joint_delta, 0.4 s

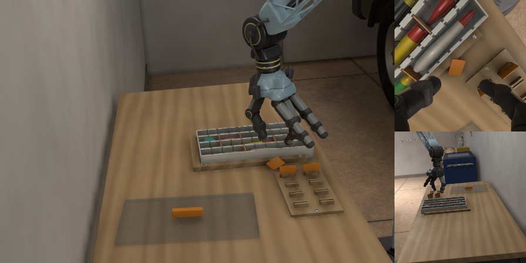R joints -43 79 -51 123 -81 -54 -9, 528 -21 96, -6 3 -100, -35 93 5, 57, tips 0 -41 176, 30 125 157, 0 39 178, -30 125 157. Torso joints 813. Camera 1320 1208 723, -39 -84 -38, -89 45 -7

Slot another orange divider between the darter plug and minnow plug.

R447558489489539516157502t500498500i500500500m500501500r500500500 T502
